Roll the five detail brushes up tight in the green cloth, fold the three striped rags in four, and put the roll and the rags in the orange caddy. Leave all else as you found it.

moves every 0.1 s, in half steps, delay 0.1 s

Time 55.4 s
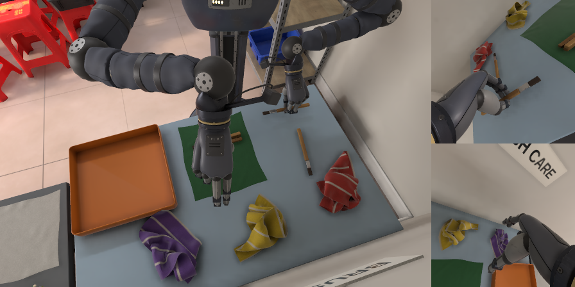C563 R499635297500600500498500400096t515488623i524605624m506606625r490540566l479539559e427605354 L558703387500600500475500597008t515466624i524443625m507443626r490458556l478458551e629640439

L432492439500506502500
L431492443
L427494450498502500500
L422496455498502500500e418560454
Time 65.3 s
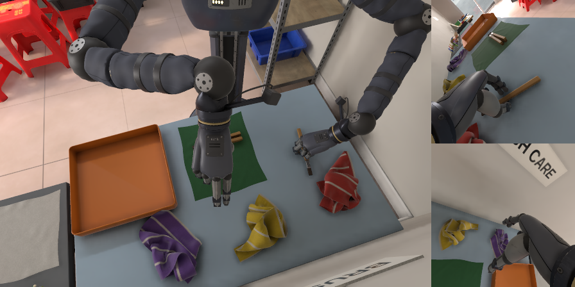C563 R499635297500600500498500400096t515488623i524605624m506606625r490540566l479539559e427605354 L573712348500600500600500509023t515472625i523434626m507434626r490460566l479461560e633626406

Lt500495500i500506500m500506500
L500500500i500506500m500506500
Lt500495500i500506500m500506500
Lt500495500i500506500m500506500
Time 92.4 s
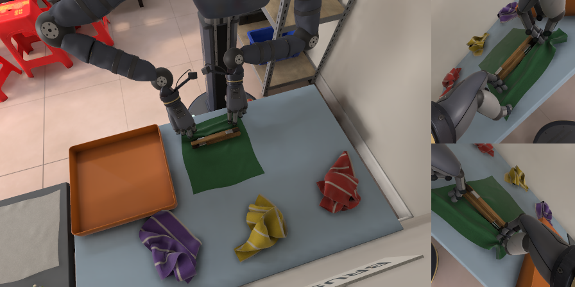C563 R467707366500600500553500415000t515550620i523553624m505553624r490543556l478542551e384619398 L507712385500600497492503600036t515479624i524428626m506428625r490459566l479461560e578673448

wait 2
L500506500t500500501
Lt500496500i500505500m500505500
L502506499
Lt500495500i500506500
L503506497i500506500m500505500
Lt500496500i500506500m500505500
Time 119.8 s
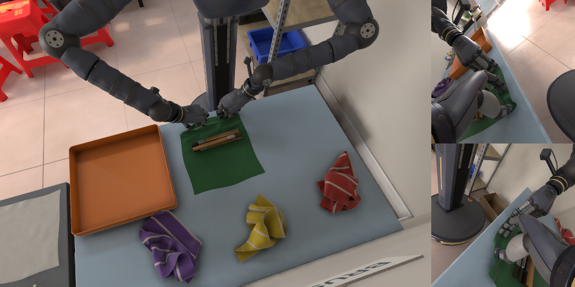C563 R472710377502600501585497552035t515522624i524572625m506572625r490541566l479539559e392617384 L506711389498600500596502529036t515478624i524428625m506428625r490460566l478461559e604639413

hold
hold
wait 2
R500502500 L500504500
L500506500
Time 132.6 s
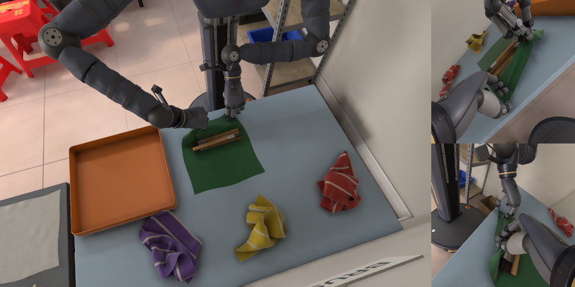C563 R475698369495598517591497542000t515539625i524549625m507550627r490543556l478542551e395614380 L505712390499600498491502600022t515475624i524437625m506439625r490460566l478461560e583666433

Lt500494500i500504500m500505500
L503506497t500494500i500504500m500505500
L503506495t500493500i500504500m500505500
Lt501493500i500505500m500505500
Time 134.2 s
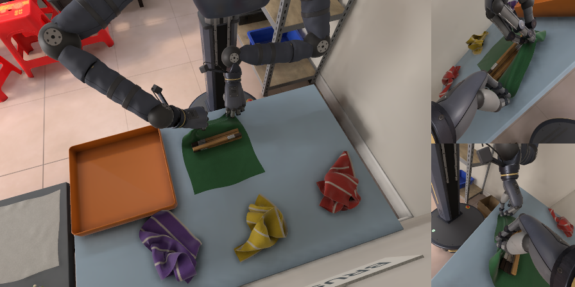C563 R475698369495598517591497542000t515539625i524549625m507550627r490543556l478542551e395614380 L505712388500600498491502600000t515462625i524453625m507453626r490460564l479461558e583666432

Lr500500497
Lr500500497l500500498
Lr500500497l500500498
Ll500500498
Lr500499497l500499498
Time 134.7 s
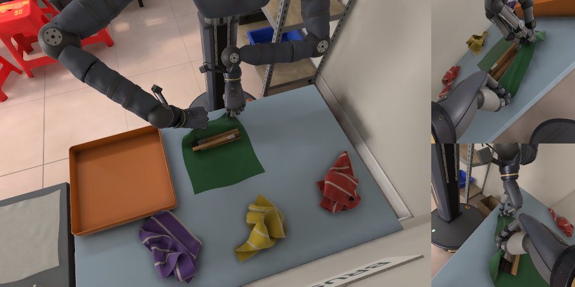C563 R475698369495598517591497542000t515539625i524549625m507550627r490543556l478542551e395614380 L505712388500600498491502600000t515462625i524453624m507453626r490460559l479461554e583666432

Ll500499498
hold
Lr500499499l500499499
Ll500499499
Lr499499499
Lr499499499l500499499
Lr500498499
hold
L502502500r500499500
L502500500
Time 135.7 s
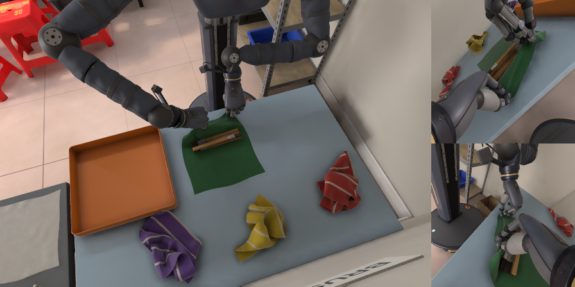C563 R475698369495598517591497542000t515539625i524549625m507550627r490543556l478542551e395614380 L505712388500600498491502600000t515462625i524454624m507452626r490457556l478458551e583666432

L502494500
L502488500
L502484499
L502480499
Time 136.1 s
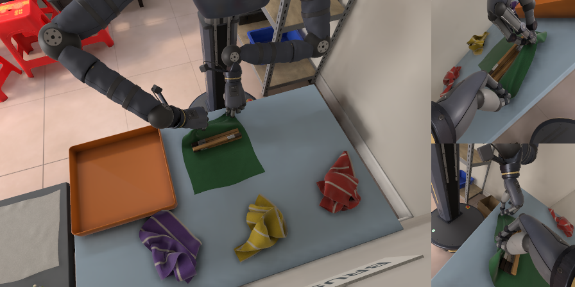C563 R475698369495598517591497542000t515539625i524549625m507550627r490543556l478542551e395614380 L506710388500600498491502600000t515462625i524454624m507452626r490457556l478458551e583666432

L503480495504500501500
L506478491508500502500
L509478488512500503500
L511478486516500504500
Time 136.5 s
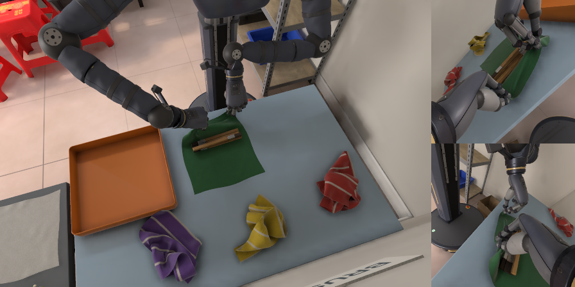C563 R475698369495598517591497542000t515539625i524549625m507550627r490543556l478542551e395614380 L507705386499600502491498600000t515461625i524454624m507452626r490457556l478458551e584665430

L514478483517500506500
L515476481519500506500
L513478480519500504500e509484478
L512482484518500504500
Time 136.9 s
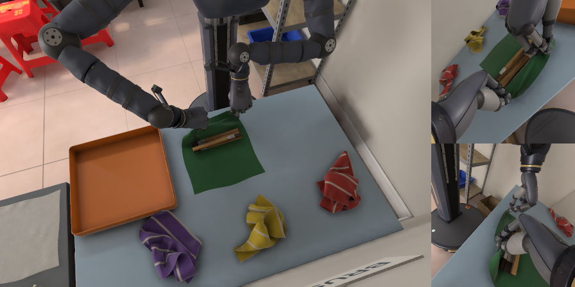C563 R475698369495598517591497542000t515539625i524549625m507550627r490543556l478542551e395614380 L509701383495599516491484598000t515461625i524454624m507452626r490457556l478458551e585663427

L509486488514500503500
L506490491510500502500
L503494495
hold
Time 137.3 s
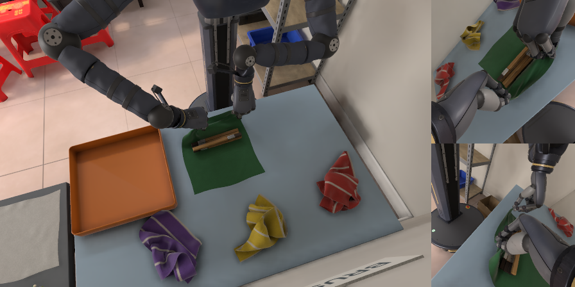C563 R475698369495598517591497542000t515539625i524549625m507550627r490543556l478542551e395614380 L511698381493597525491475596000t515461625i524454624m507452626r490457556l478458551e586660424

hold
hold
hold
hold
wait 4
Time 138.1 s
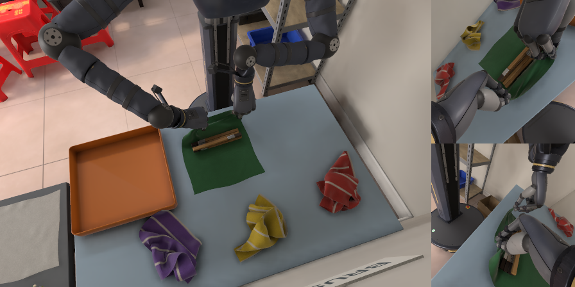C563 R475698369495598517591497542000t515539625i524549625m507550627r490543556l478542551e395614380 L511698381493597524491475596000t515461625i524454624m507452626r490457556l478458551e586660424

hold
hold
hold
hold
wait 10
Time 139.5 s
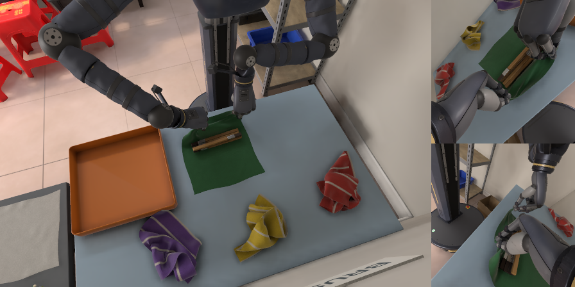C563 R475698369495598517591497542000t515539625i524549625m507550627r490543556l478542551e395614380 L511698381493597524491475596000t515460625i524454624m507452626r490457556l478458551e586660424

hold
hold
hold
hold
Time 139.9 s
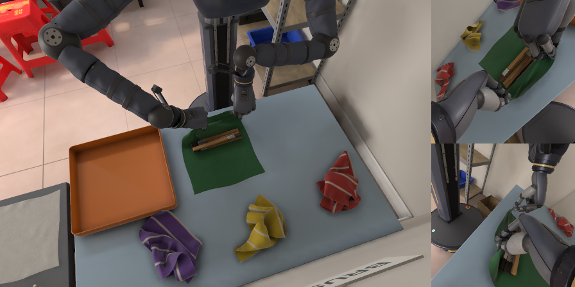C563 R475698369495598517591497542000t515539625i524549625m507550627r490543556l478542551e395614380 L511698381493597524491475596000t515460625i524454624m507452626r490457556l478458551e586660424

hold
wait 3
R500498498502502500500 L502498500501502502500
R501498496503502503500 L505496497
R502496492505502503500 L508494494503504503500
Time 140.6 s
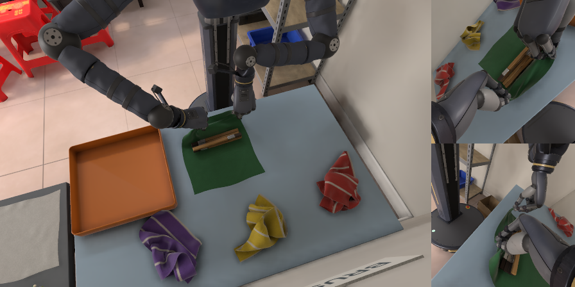C563 R475698369495598517591497541000t515539625i524549625m507550627r490543556l478542551e395614379 L511698381492597525492474596000t514460625i524454624m507452626r490457556l478458551e587660424

R503494488507502504500 L510494492507506504500
R504492484511504505500 L513492489509508506500
R504492482513504505500 L515490487511508507500
R504490481513504505500 L516490485513508507500
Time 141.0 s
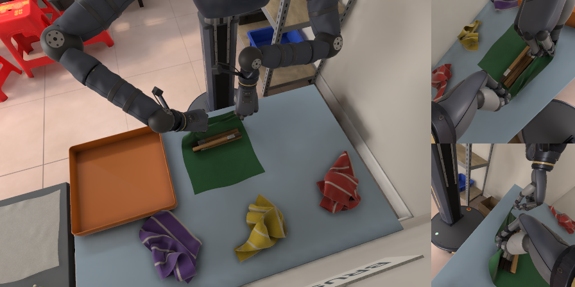C563 R475697367493597523592498539000t515539625i524549625m507550627r490543556l478542551e397615377 L513696379491595530497470595000t514460625i524454624m507452626r490457556l478458551e589659423

R505490479513504505500 L516490483513510507500
R503494476515504507500 L517492481513508507500
R505496477515504507500e528504478 L517496479512506509500
R506500475515502507500e533502475 L516500477514506509500
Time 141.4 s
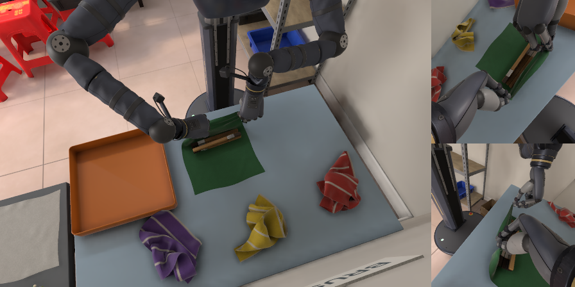C563 R476695363489594534593498536000t515541625i524548625m507549626r490543556l478542551e402616374 L516694376488591539505461592000t514460625i524454624m507452626r490457556l478458551e592656422

R506504473515502507500 L514502475517504508500
R509506471513504505500 L511504472517504508500
R509508471513504505500 L511508470517504508500
R507510471513502505500 L511512470517502506500
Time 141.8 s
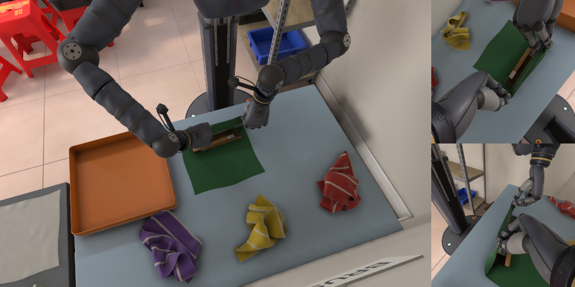C563 R478695357486589544594498533000t515542624i524547625m507550627r490543556l478542551e409618369 L519694371484585550511451586000t514460625i524454624m507452626r490457556l478458551e592654419

R506512473511502507500 L510514474515502506500
R507514477509502506500 L510516476513500505500
R507514479509502506500 L509518478512500503500
R504516481509502504500 L507518479512500503500
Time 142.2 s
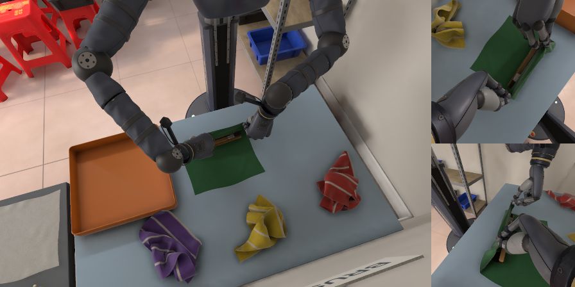C563 R479698352484584552595499532000t515542624i524548625m507550627r490543556l478542551e417622365 L521697365481578560515442580000t514460625i524454624m507451626r490457556l478458551e589653415

R504516481507502504500 L506518481510500502500
R504514484505502503500 L506518485508500502500
R505510489505502503500 L507514487505500503500
R504508493 L506508491
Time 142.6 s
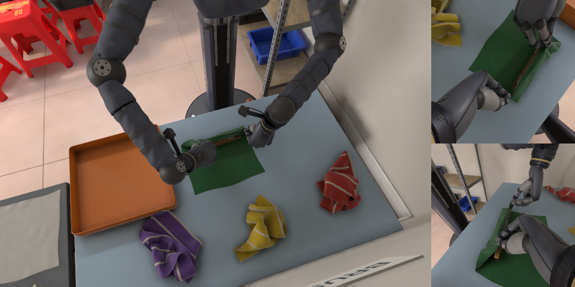C563 R480701348482580557595500530000t515542624i524548625m507550627r490543556l478542551e425625363 L522701361479572566516436575000t514460625i524454624m507451627r490457556l478458551e585651412

R501504496501500502500 L503504495502500500500
R499502498
hold
hold
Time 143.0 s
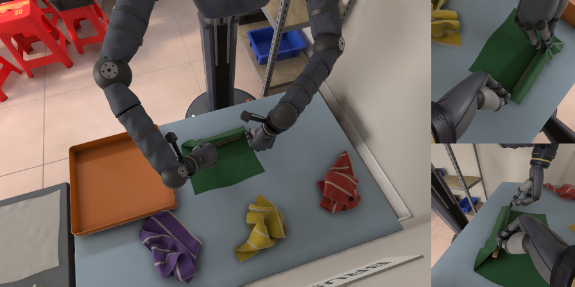C563 R481702347481578559596500529000t515542624i524548625m507550627r490543556l478542551e428626363 L523702360478571568517434574000t514460625i524454624m507451627r490457556l478458551e584651411

hold
R500500498 L502502500
R501502496 L503504497
R502504492 L504508493
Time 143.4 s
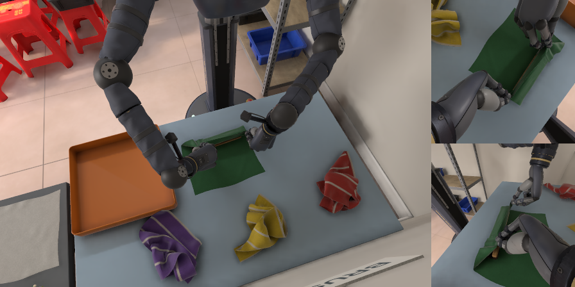C563 R481702346481579559596500530000t515542624i524548625m507551627r490543556l478542551e428626363 L523702360479571567516435574000t514460625i524454624m507451627r490457556l478458551e584651411

R503508488 L506510491
R503508488 L506512491
R502510490498500500500 L506512491499500498500
R502510492 L504514493497500497500
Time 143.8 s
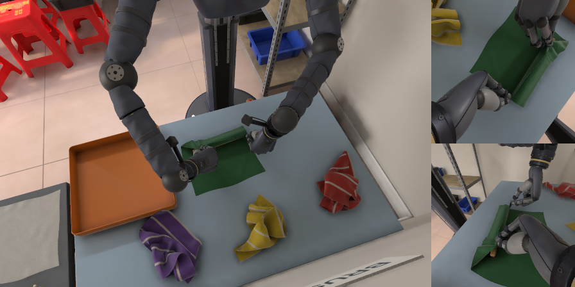C563 R481704344482579559596500529000t515543624i524548625m507551627r490543556l478542551e431628362 L524704358479571568516434574000t514460625i524454624m507451627r490457556l478458551e583651410

R501510496 L501514496494500499500
R500510498 L500514498494500499500
R500510498 L500512498
R502508499t500501500i499500500m500500499 L500508498496500499500
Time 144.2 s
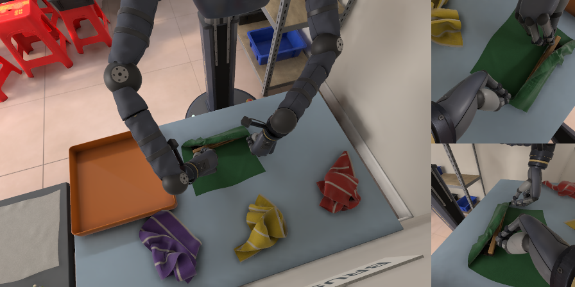C563 R481706343482579559596500529000t515543624i524548625m507549626r490543556l478542551e434629362 L525708357480573565515437576000t514460625i524454624m507451626r490457556l478458551e583651411

R502506499i499501500r500499503l501499503 L500506498
Rr500498506l501498505
Rr500498506l501498505
Rr500499505l500499504
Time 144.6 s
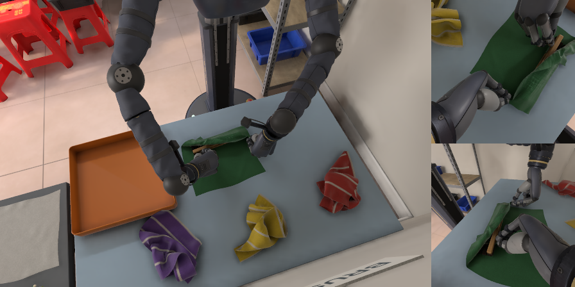C563 R482707343482579558596500530000t515542625i524550626m507551626r490541560l479540555e435630362 L525709356480574564515438577000t514460625i524454624m507451626r490457556l478458551e583652411

hold
hold
hold
Rt501501499m499499499
